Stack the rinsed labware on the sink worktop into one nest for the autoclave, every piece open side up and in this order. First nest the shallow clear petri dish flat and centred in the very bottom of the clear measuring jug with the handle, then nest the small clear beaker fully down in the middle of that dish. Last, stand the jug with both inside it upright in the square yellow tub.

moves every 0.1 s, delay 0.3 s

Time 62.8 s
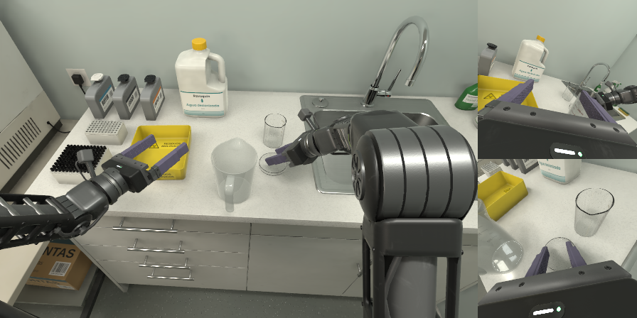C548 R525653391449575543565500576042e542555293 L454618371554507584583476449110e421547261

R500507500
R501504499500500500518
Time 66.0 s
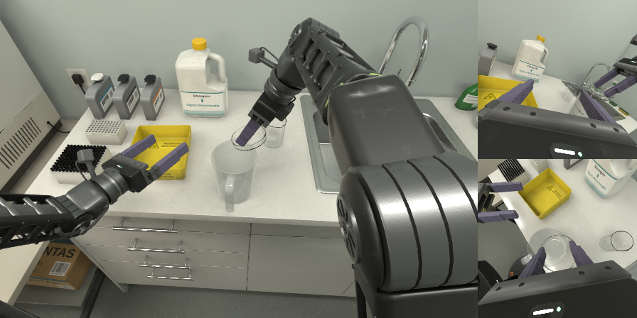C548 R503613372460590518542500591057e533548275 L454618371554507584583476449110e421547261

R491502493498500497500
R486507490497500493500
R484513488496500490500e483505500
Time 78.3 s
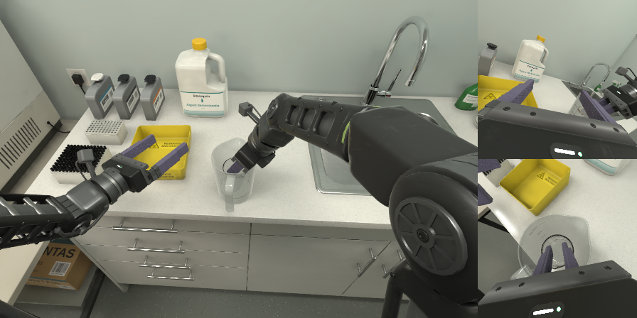C548 R496638366461588527557501582024e544545273 L455618371554508584582476449110e421547261

R507466500501500500500e504497490 L518492482497507512500
R511464503501501500515 L520491478496508514475
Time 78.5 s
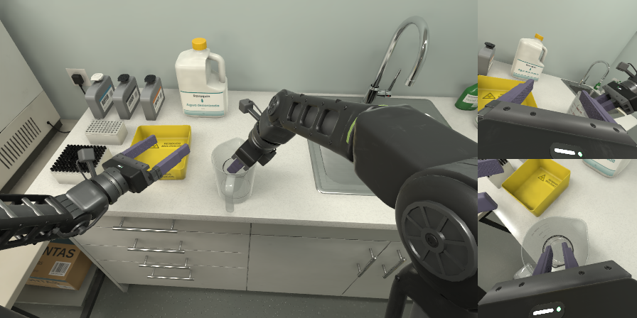C548 R496634366461588527557501582024e545544271 L457618369556511582582479447106e422547257

R519469509 L521489476495509514500
R527476515501502501522 L520489475495509514479
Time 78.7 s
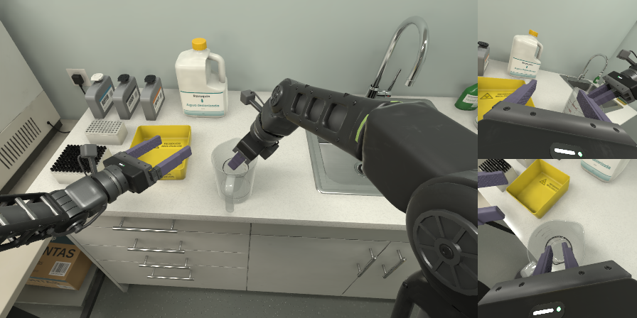C548 R497627366461588527557500582024e546544269 L460616366559518579581484443088e423546250

R535486521501502502500 L520490475496509515500
R540492525501502503512 L521490474496509515479
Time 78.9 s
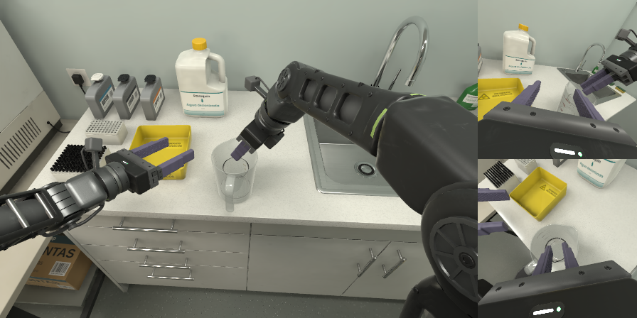C548 R500621367461588528558500582029e547543268 L464614362561525575579489440074e423547245

R543495528502503503500 L522491475495508515500
R544495528502503502508 L523494477494507515481
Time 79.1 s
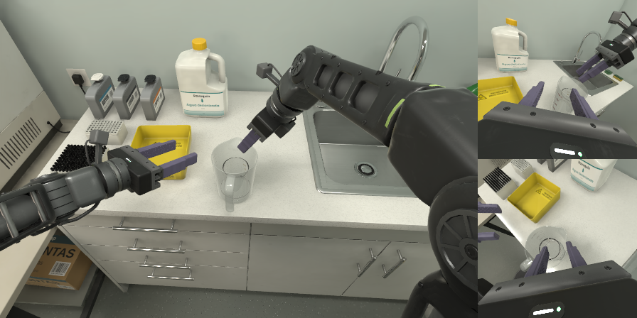C548 R508616373460587529559500581046e549544271 L469612356563536569575497434058e425548234

R544495527502503502500 L525498481493505515500
R543496528502503502508 L528501487492504515492
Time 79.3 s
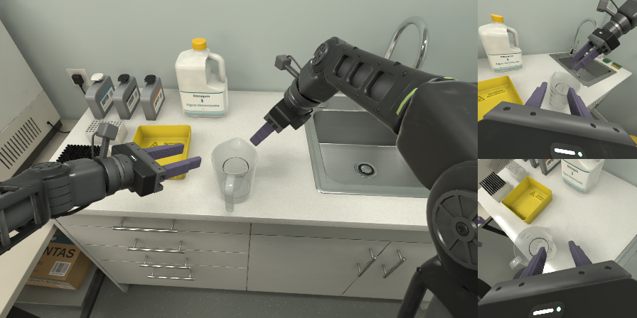C548 R517615379459586531561501579054e551545274 L474609350562546564571503429042e429549227

R543495528503503502500 L532506495491502514500
R542495527503502502500 L534510503490500513500
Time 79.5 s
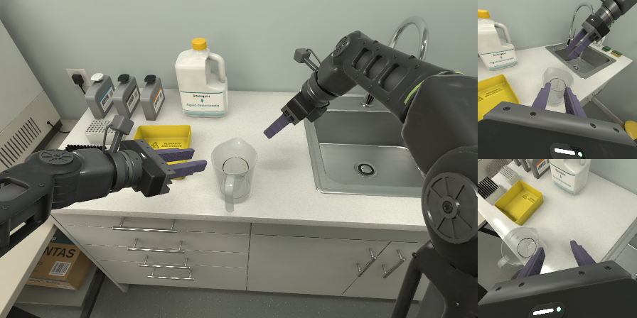C548 R527614385458585533563501578062e552547279 L479609346558556559567508427030e433549225

R537496524502502502500 L534514511489498512500
R531497520501502501500 L534516515489497511500
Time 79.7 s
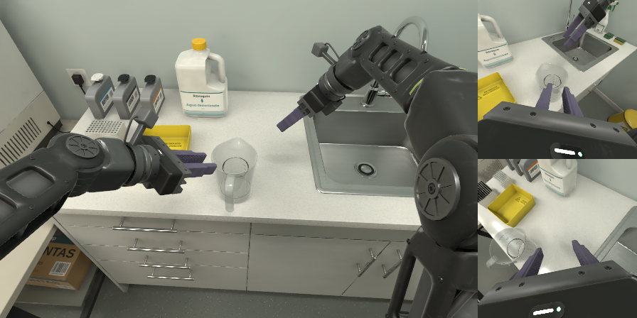C548 R536614392458584535564500577070e554550284 L486610345552566554565510425025e437547227

R520497513501502501500 L527513513492498508500
R510498506 L519508509495498504500
